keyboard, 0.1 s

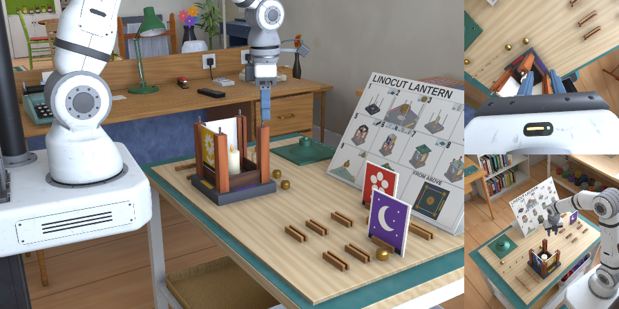R 67 319 1204, 0 100 1, -3 1 -100, 34. Base. Camera 1368, -1 33 94, 100 3 0

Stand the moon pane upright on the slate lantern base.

> d19 f4 s22 e5
